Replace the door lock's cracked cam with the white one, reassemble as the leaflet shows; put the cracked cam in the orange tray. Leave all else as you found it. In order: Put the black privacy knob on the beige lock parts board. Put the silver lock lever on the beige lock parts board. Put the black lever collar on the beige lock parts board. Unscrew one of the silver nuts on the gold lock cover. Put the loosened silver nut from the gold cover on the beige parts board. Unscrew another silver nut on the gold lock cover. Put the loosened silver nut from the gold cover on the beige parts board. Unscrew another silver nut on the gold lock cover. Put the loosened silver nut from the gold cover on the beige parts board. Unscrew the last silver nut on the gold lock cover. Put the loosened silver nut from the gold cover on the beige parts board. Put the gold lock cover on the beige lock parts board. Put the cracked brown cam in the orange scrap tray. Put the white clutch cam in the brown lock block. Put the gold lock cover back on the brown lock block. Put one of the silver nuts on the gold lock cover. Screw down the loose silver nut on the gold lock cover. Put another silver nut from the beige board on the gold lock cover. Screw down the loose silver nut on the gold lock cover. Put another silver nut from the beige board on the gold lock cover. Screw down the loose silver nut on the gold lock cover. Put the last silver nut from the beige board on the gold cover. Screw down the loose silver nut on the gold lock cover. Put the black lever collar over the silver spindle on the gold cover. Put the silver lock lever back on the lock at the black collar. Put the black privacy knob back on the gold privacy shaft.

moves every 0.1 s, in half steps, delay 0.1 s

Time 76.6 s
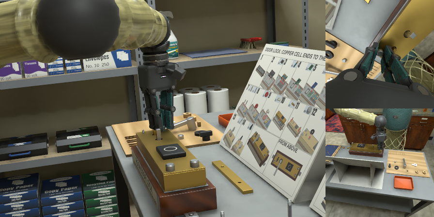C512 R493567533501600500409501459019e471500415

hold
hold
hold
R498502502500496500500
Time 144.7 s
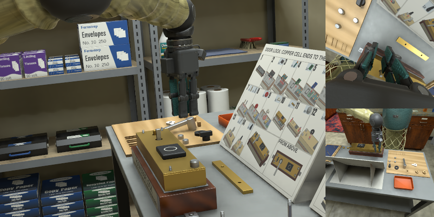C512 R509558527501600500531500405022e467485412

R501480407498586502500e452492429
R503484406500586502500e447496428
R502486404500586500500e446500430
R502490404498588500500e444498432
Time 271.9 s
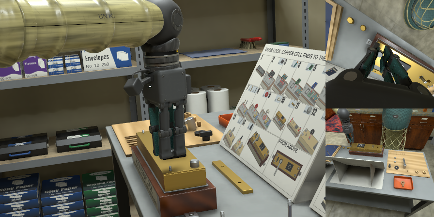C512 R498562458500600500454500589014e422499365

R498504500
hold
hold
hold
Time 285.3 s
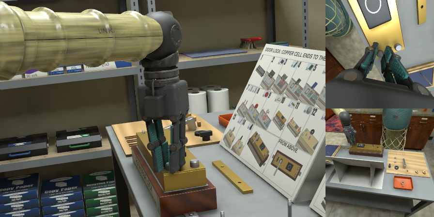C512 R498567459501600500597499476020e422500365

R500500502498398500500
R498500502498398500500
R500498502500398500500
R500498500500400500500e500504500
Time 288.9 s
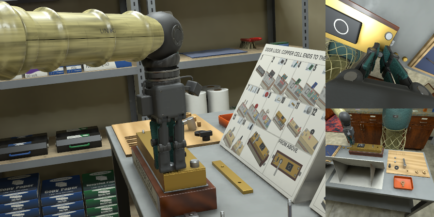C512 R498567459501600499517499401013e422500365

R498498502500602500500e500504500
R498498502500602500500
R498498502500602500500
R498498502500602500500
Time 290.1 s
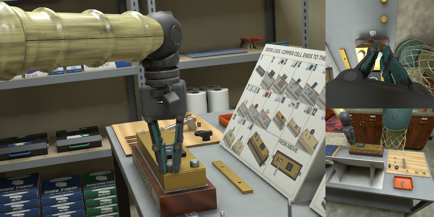C512 R498567458501600500401501510013e422501365

hold
R498498502500498500514
R498498502500498500506
R498498502500492500500
R500498500500462500500
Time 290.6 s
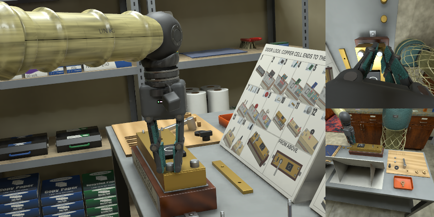C512 R498567459501600500400501504019e422501365

R500500500500424500500
R500500500500404500500
R500498502500398500500e502502502
R500498502500398500500
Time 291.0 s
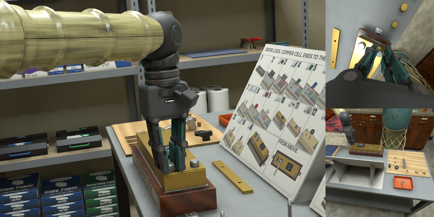C512 R498567459501600500416501445019e422500365

R498500500500400500500
R498500500500398498500e500502502
R498498502500398498500
R500498502498400500500
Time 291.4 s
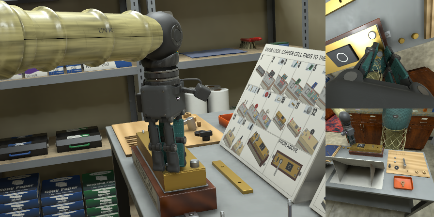C512 R498567459501600500477500403019e422500365

R500498502498398500500e505502503
R500500502500398500500
R498500500500398500500
R500498500500400500500e502502502
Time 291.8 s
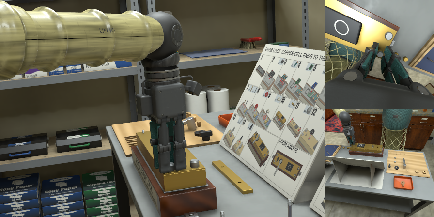C512 R498567458501600500551499414019e422500365

R500500502500400500500
R500502500500398500500
R498500500500398498500e500502502
R498498502500398498500
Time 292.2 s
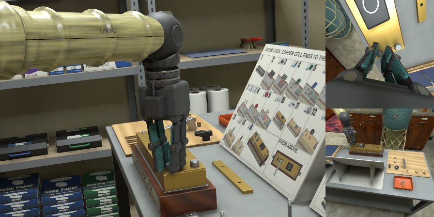C512 R498567459501600500598499482019e422500365

R498498502500398500500
R500498502500400500500e500500500
R500498500500400500500
R500500500498398500500e500502498
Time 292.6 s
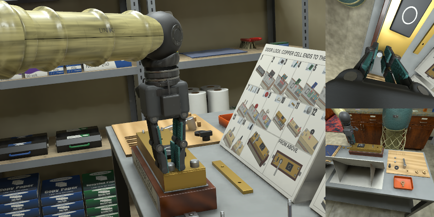C512 R498567459501600500589499546019e422500365

R500498502500398498500
R498500502500398500500
R498498500500398500500e498504498
R500500500500400500500
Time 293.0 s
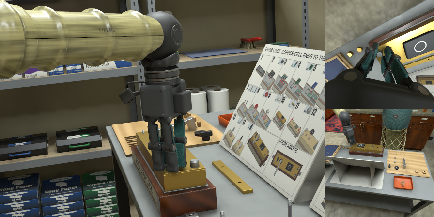C512 R498567459501600500523500597019e422501365

R500500500500400500500
R500498502500398500500e502502502
R498498502500410500500
R498500502500450498500
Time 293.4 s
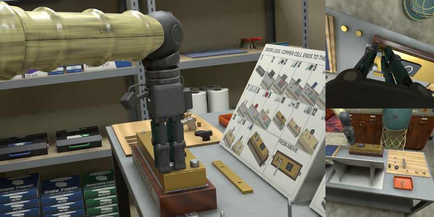C512 R498567459500600500461500592019e422501365

R500498502500484498481
hold
hold
hold
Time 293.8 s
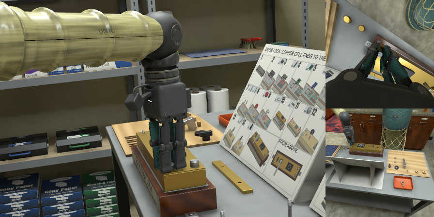C512 R498567458501600500454501589013e422501365

R498500502500514500500
R498500502500552500500
R498500502500586500500e502502502
R498500502500600500500
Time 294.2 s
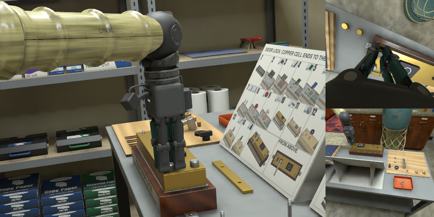C512 R498567458501600500488500599013e422501365

R498500502500602500500
R498500502500602500500e500500500
R498500502500602500500
R498498502502602500500e498504498
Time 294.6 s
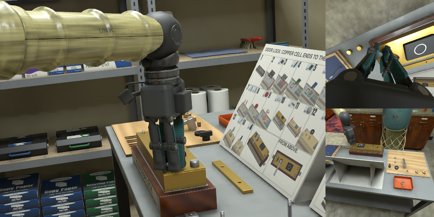C512 R498567459501600499560500580013e422500365

R498498502502602500500
R498498502500602500500
R498498502500602500500e502502502
R498498502500602500500
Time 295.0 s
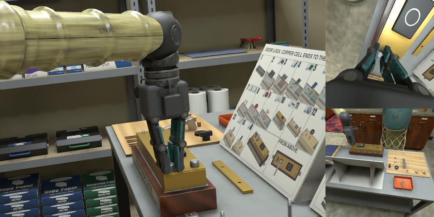C512 R498567459501600499599499517013e422501365

R498498502502602500500
R498498502502602500500e498502498
R498498502500602500500
R498498502500602502500
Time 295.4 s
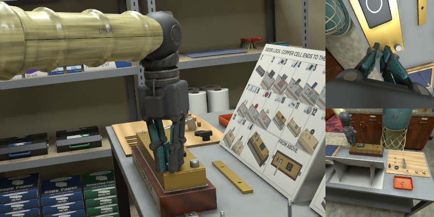C512 R498567459501600499577499436013e422501365

R498498502502602500500e498502498
R498498502500600500500
R498498502500602500500
R498498502500604500500e500500500
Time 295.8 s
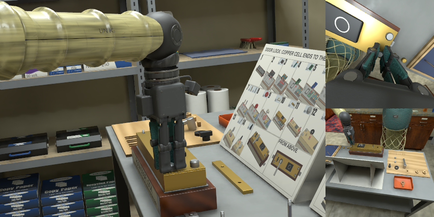C512 R498567459501600499521499402013e422500365

R498498502502602500500
R498498502502602500500
R498498502502602500500e498502498
R498498502500602500500
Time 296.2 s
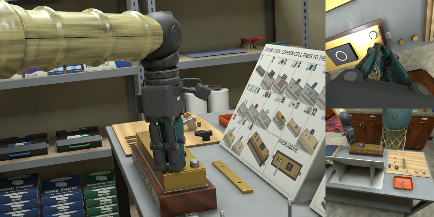C512 R498567458501600499447500415013e422500365

R498498502500602500500
R498498502502602500500e500504500
R498498502502602500500
R498498502502602500500
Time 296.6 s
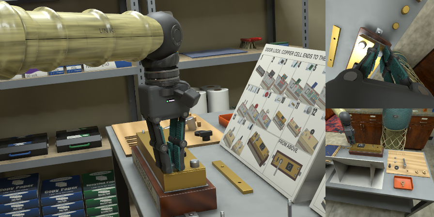C512 R498567459501600499403501476013e422500365

R498498502500576500500
R498498502500536500500
hold
hold
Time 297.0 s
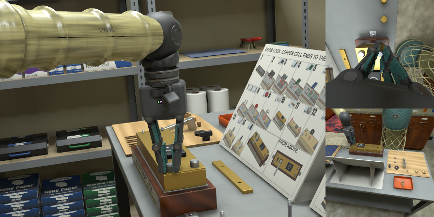C512 R498567459501600499401501510013e422500365

R498498502500496500514
R498498502500488500506
R500498502500454500500e500504500
R500498500500418500500
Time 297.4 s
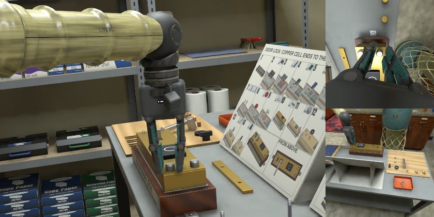C512 R498567459501600500400501495019e422500365

R500500500500400500500
R500498500500398500500e500504500
R498500502500400500500
R498500502500398500500
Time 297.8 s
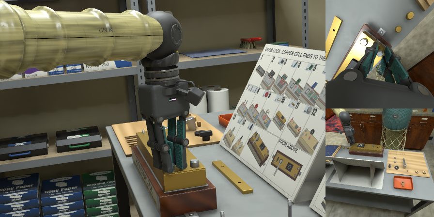C512 R498567459501600500430501428019e422500365

R500498500498398500500e502500502
R500498500498398500500
R498500502500398500500
R498500502500398500500e502504502
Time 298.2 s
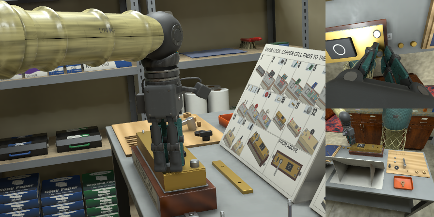C512 R498567459501600500509500400019e422500365

R500500502500398500500
R500500500500400500500
R500498500500398500500
R498498502500398498500e498504498
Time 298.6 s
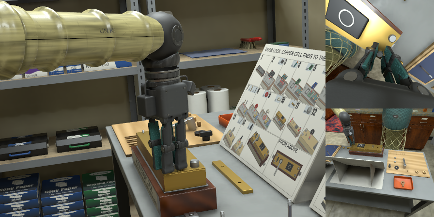C512 R498567458501600500569500427019e422500365

R498498502500398498500
R500500500498398500500
R500498500498398500500e502500502
R498500502500400500500
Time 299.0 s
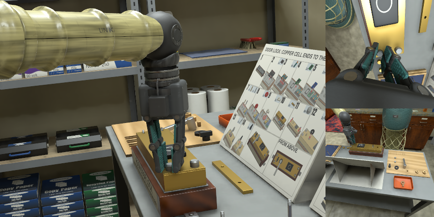C512 R498567459501600500600499504019e422500365

R498500502500398500500
R500498500500398500500e500500500
R500498502500400500500
R500500502500398500500e502506502
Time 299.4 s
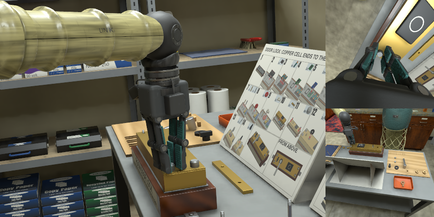C512 R498567459501600500576500565019e422500365

R500500502500398500500
R498500500500400500500
R498498500500398498500
R498498500500398498500e498506498
